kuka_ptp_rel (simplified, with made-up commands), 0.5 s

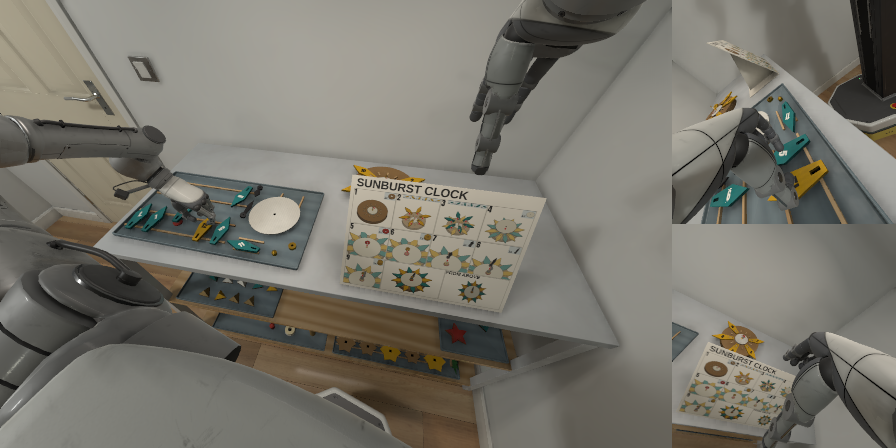R joints 117 48 -65 112 -90 98 -90, 449 2 1325, 0 0 -100, 100 0 0, 104, tips 9 -10 133, 25 112 135, 7 113 135, -11 113 131. L joints 23 99 -55 85 147 -61 -107, 392 626 907, 1 0 -100, -25 97 0, 21, tips 15 -24 123, 17 -77 124, 7 -47 80, -11 -44 71. Torso joints 784. Base. Head 26 49. Camera 124 37 1479, 59 29 -76, 44 -90 0

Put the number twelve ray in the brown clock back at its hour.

R: PTP_REL {A1 0.06, A2 0.06, A3 0.05, A4 0.02, A5 0.07, A6 0.04, A7 -0.01}
L: PTP_REL {A1 -0.98, A2 -0.80, A3 -1.45, A4 -2.09, A5 1.38, A6 -0.12, A7 -3.41}
